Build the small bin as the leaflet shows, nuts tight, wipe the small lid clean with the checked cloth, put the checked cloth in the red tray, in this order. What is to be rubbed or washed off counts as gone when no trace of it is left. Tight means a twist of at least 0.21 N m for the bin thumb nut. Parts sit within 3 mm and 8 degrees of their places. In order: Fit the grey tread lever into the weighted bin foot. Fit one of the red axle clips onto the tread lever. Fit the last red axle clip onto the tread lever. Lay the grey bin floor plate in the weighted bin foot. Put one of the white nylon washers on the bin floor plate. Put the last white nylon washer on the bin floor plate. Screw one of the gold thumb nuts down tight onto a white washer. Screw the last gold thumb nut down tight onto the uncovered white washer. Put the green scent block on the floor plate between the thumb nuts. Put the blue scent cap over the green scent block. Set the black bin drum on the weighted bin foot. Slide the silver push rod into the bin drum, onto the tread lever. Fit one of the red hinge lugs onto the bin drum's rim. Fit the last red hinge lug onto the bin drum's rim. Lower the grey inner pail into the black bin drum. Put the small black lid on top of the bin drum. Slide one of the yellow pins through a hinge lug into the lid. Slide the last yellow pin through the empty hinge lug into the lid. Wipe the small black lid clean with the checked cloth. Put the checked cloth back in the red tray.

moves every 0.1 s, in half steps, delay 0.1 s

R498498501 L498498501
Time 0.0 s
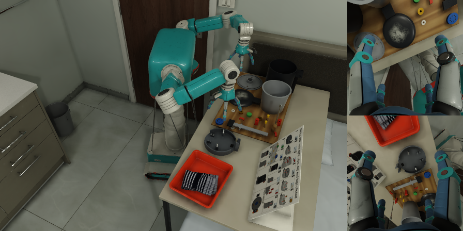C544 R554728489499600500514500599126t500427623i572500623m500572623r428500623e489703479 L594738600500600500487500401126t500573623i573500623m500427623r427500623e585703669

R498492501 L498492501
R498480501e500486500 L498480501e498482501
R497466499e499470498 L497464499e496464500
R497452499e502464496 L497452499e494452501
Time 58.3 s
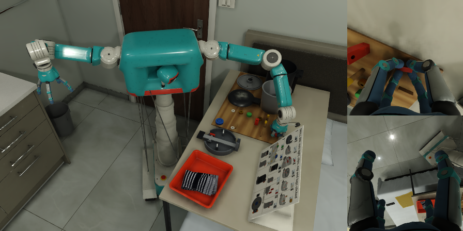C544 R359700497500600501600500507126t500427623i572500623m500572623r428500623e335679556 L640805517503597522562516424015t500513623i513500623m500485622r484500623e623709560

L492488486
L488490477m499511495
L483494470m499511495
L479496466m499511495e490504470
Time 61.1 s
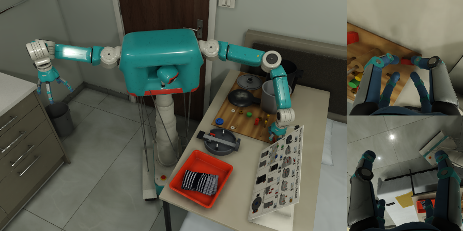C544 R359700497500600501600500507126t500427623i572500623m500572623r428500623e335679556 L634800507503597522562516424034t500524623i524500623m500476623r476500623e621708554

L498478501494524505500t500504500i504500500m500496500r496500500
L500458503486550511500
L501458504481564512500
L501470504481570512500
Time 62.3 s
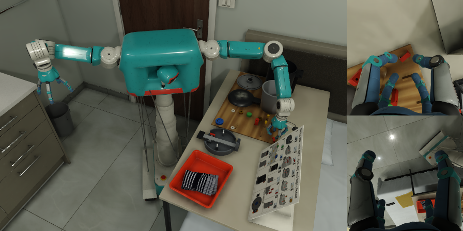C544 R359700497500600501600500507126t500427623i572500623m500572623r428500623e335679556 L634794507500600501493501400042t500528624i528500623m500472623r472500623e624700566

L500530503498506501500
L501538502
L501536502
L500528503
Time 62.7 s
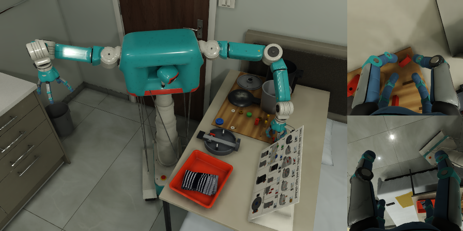C544 R359700497500600501600500507126t500427623i572500623m500572623r428500623e335679556 L634801507500600500490500401042t500528624i528500623m500472623r472500623e624704564

L498520501
L500512500
hold
hold
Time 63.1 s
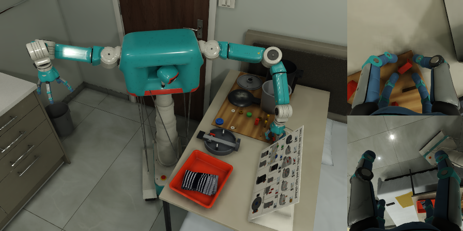C544 R359700497500600501600500507126t500427623i572500623m500572623r428500623e335679556 L634805507500600500490500401042t500528624i528500623m500472623r472500623e624707563

Lt500495500i495500500m500504500r504500500
Lt500494500m500505500r505500500
Lt500494500i495500500
Lt500494500i494500500m500505500r505500500
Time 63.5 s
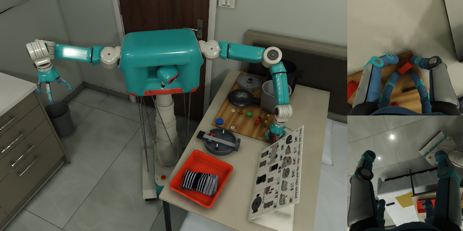C544 R359700497500600501600500507126t500427623i572500623m500572623r428500623e335679556 L634805507500600500490500401034t500523624i524500623m500476623r476500623e624707563

Lt500494500i495500500m500505500r505500500
Lt500494500i494500500m500505500r505500500
Lt500499500i494500500m500501500r505500500
Lt500500499i494500500r505500500
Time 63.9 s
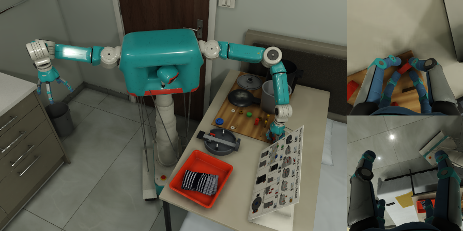C544 R359700497500600501600500507126t500427623i572500623m500572623r428500623e335679556 L634805507500600500490500401026t500518624i518500623m500479624r481500623e624707563

Li494500500m500500499r505500500
Li494500499r505500500
Li494500500r505500500
Li494500500r505500500
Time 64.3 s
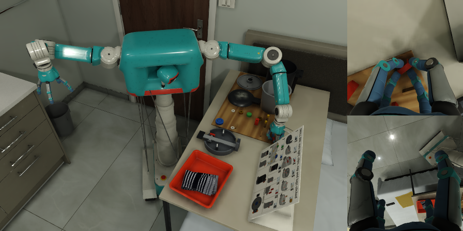C544 R359700497500600501600500507126t500427623i572500623m500572623r428500623e335679556 L634805507500600500490500401028t500519623i512500623m500478623r486500623e624707563

Li499500500r506500500
Lt500498499i497500498m500502499r502500499
Lt500495498i492500495m500507498r507500496
Lt500493497i487500493m500510496r510500494
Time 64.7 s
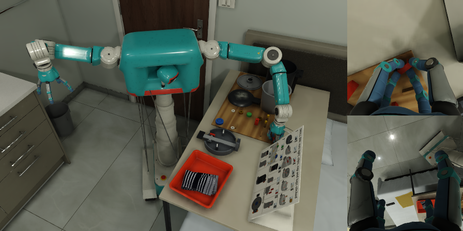C544 R359700497500600501600500507126t500427623i572500623m500572623r428500623e335679556 L634805507500600500490500401027t500519623i511500624m500478623r488500624e624707563

Li488500494
Lr509500495
Li489500495
hold
hold
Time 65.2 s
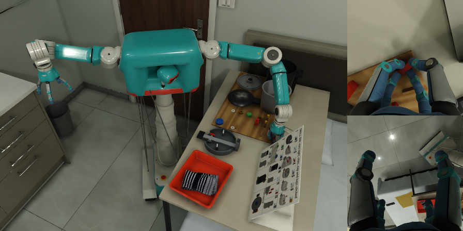C544 R359700497500600501600500507126t500427623i572500623m500572623r428500623e335679556 L634805507500600500490500401025t500518623i510500623m500479623r489500623e624707563

L498466501500496500500
L491434502500488500500
L466424501500474500500
L433434501500462500500
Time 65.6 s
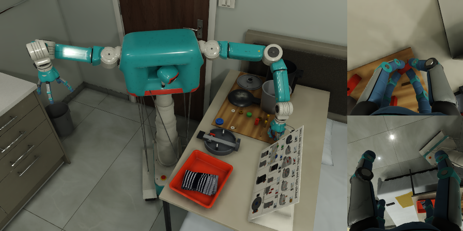C544 R359700497500600501600500507126t500427623i572500623m500572623r428500623e335679556 L633798507500600500494500400025t500518623i510500624m500479623r489500623e624703565

L413452501500460500500
L403466501501462502500
L397476500501464502500
L396482501500466500500
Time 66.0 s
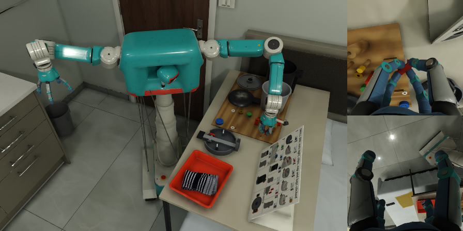C544 R359700497500600501600500507126t500427623i572500623m500572623r428500623e335679556 L616788507500600500522500402025t500518623i510500624m500479623r489500623e624696568

L396488501500468500500e495506474
L396492501501470502500e492510463
L394494500501470502500
L396498501501470502500
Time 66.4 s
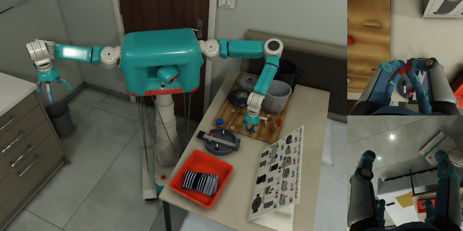C544 R359700497500600501600500507126t500427623i572500623m500572623r428500623e335679556 L593785507500600499544499410025t500518623i510500624m500479623r489500623e623697563

L396500501501468502500
L394504502501468502500
L394508500500468500500
L397514500500466500500
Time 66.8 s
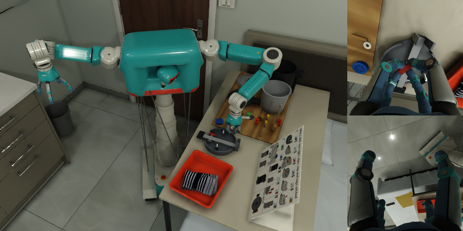C544 R359700497500600501600500507126t500427623i572500623m500572623r428500623e335680556 L570786507500600500563500423025t500518623i510500624m500479623r489500623e620704551

L398522502501462502500e453552428
L407532503501460502500
L430546500500462500500
L456552501500466500500
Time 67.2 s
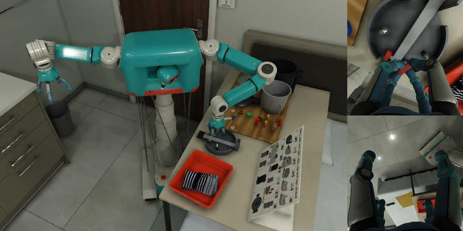C544 R359700497500600501600500507126t500427623i572500623m500572623r428500623e335679556 L548791506500600500582500443025t500518623i510500624m500479623r489500623e610716536

L480534503500478500500
L494510502
hold
hold
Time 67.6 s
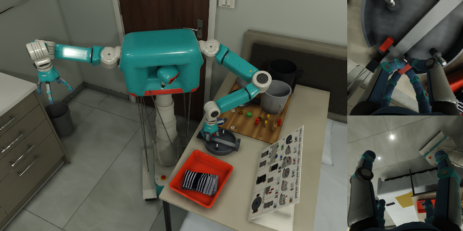C544 R359700497500600501600500507126t500427623i572500623m500572623r428500623e335679556 L543799506500600500590500457025t500518623i510500624m500479623r489500623e606724533

hold
hold
L503504500
L506510501500498500500
L506508501
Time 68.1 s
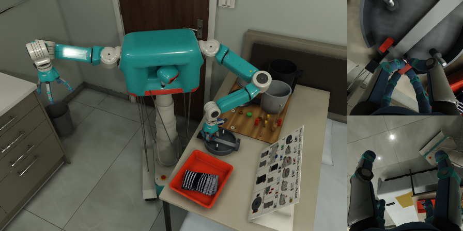C544 R359700497500600501600500507126t500427623i572500623m500572623r428500623e335679556 L543800506500600500590500457025t500518623i510500624m500479623r489500623e606724533

hold
hold
hold
L497496502496500491500
L495498504492500483500i488500493m501508497
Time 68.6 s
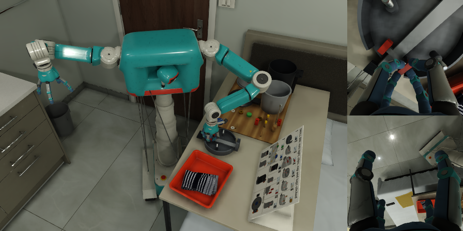C544 R359700497500600501600500507126t500427623i572500623m500572623r428500623e335679556 L543800506500600500591500458025t500518623i510500624m500479623r489500623e606724533

L492498503491500482500
L495498504492500483500
L497500502496500488500
L500502503
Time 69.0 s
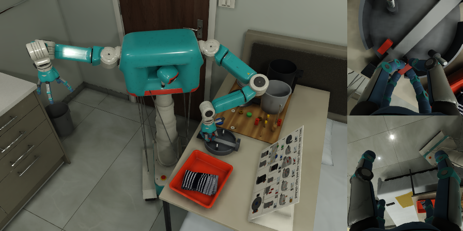C544 R359700497500600501600500507126t500427623i572500623m500572623r428500623e335679556 L543800507512599494590486458025t500518623i510500623m500479623r489500623e602726529

L500502503
L500502503
L500500500
L503500500
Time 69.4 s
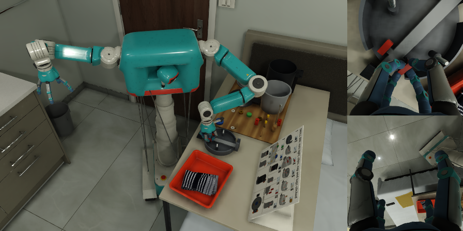C544 R359700497500600501600500507126t500427623i572500623m500572623r428500623e335679556 L543801507515599494589484458025t500518623i510500623m500479623r489500623e601727529

L504498499501500502500
L504498499501500504500
L503498498504500512500
L504498499508500517500
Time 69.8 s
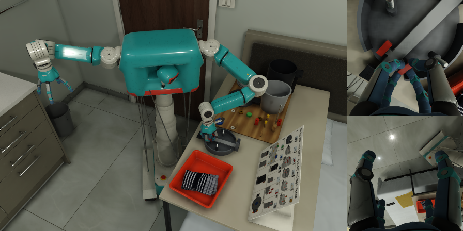C544 R359700497500600501600500507126t500427623i572500623m500572623r428500623e335679556 L543801506513599494590486458025t500517623i510500623m500479623r489500623e602727530

L504498499508500517500i489501494m501508497
L503500500505500514500
L500500500503500508500
L498498501
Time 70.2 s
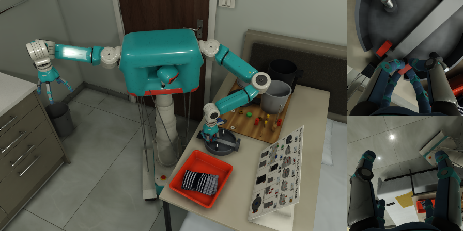C544 R359700497500600501600500507126t500427623i572500623m500572623r428500623e335679556 L544802506502600499591498458025t500518623i510500623m500479623r489500623e605726533

hold
hold
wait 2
Lt500496498i492500496m501506498r507500496
Lt500499500i497500499m500502500r503500499
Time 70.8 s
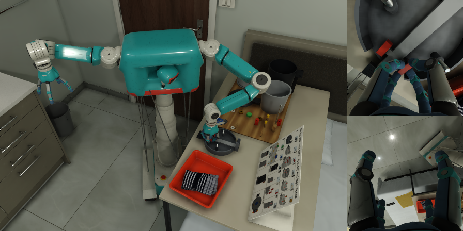C544 R359700497500600501600500507126t500427623i572500623m500572623r428500623e335679556 L543802506501600500591499458025t500518623i510500623m500479623r489500623e606726533

Lt500501500i501500500m500499500r499500500
Lt500502500i502500500m500498500r498500500
Lt500503500i503500500m500497500r497500500
Lt500504500i504500500m500496500r496500500
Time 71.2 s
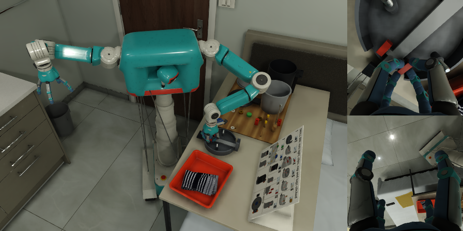C544 R359700497500600501600500507126t500427623i572500623m500572623r428500623e335679556 L543802506501600500591499458028t500519623i511500624m500478623r487500623e606726533

Lt500504500i512500499m500495500r490500500
Lt500502500i510500499m500498500
Lm500502500
hold
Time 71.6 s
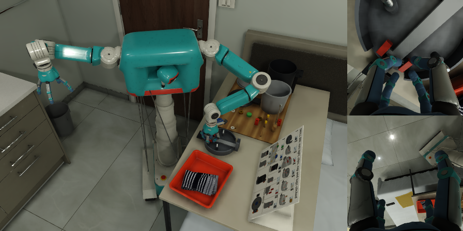C544 R359700497500600501600500507126t500427623i572500623m500572623r428500623e335679556 L543802506501600500591499458036t500523623i519500623m500474623r480500623e606726533

L500496500
L500484500e502486496
L501474502
L501480502
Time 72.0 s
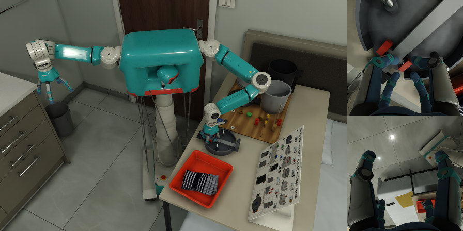C544 R359700497500600501600500507126t500427623i572500623m500572623r428500623e335679556 L543801506501600500591499458033t500523623i523500623m500476623r477500623e606724533

hold
hold
L498498501t500496500i496500500m500504500r504500500
Lt500491500i492500500m500509500r509500500
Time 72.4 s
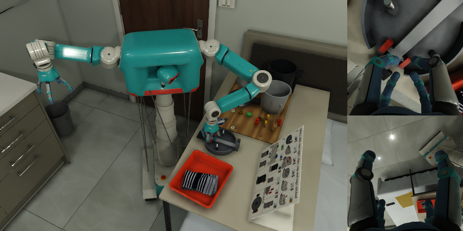C544 R359700497500600501600500507126t500427623i572500623m500572623r428500623e335679556 L544799506501600500591499458033t500523623i523500623m500477623r477500623e606723533

Lt500496498i495500498m500506498r506500498
Lt500497500i498500500m500503500r503500500
Lt500496500i496500500m500505500r505500500
Lt500497501i498500501m500503501r503500501
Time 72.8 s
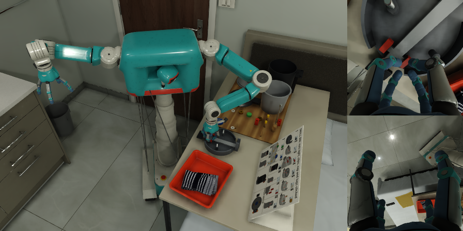C544 R359700497500600501600500507126t500427623i572500623m500572623r428500623e335679556 L543799506501600500591499458021t500517623i518500622m500483622r483500623e606723533

Lt500496500i496500500m500504500r504500500
Lt500498499i497500499m500503499r503500499
Lt500494497i492500496m500508496r508500496
L500504500t500499499i499500499m500502499r502500499
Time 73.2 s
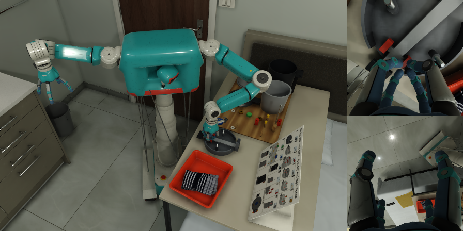C544 R359700497500600501600500507126t500427623i572500623m500572623r428500623e335679556 L543799506501600500591499458012t500513623i514500622m500487623r487500623e606723533

L500512500t500497499i496500498m500505498r505500498
L501514502t500495498i493500497m500507496r508500496
L501512502t500494497i491500496m500509495r510500495
hold
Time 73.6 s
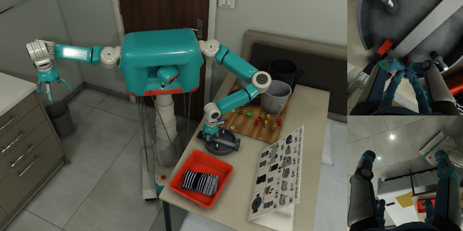C544 R359700497500600501600500507126t500427623i572500623m500572623r428500623e335679556 L543801506501600500591499458002t500508621i508500620m500492620r493500620e606724533

L500502503t500505503i505500504m500495504r494500503
Lt500505503
Lm500495503
Lm500495502
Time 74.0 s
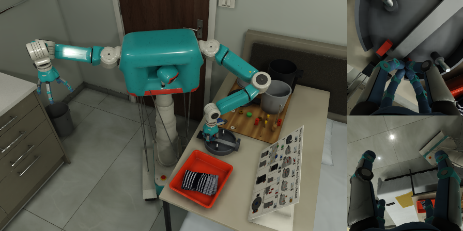C544 R359700497500600501600500507126t500427623i572500623m500572623r428500623e335679556 L543802506501600500591499458006t500510622i511500623m500491622r489500622e606725533

L500492500t500513501i509500500m500486501r491500500
L500478500t500516501i510500499m500483501r490500500
L500466500t500511501i508500500m500489501
L500462500t500502500m500496500
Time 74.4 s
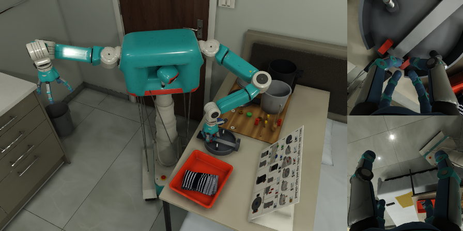C544 R359700497500600501600500507126t500427623i572500623m500572623r428500623e335679556 L543799506501600500591499458030t500522623i519500623m500479623r481500623e606724533

L501472502m500501500
L501486502
hold
hold
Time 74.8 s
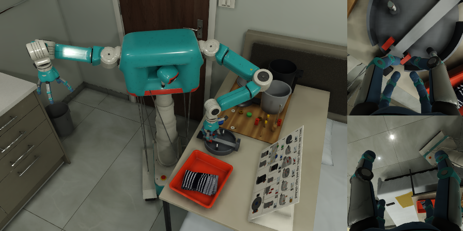C544 R359700497500600501600500507126t500427623i572500623m500572623r428500623e335679556 L543795506501600500591499458031t500522623i521500623m500478623r478500623e607721533

hold
L514472502
L530446503
L548430504
L561426504e538432544
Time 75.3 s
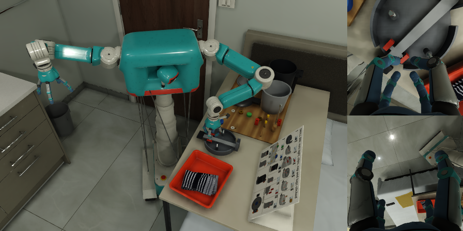C544 R359700497500600501600500507126t500427623i572500623m500572623r428500623e335679556 L546789506501600500591499458031t500522623i521500623m500478623r478500623e609717535

L571424504e541428557
L571430504e536434561
L566448505
L555468503
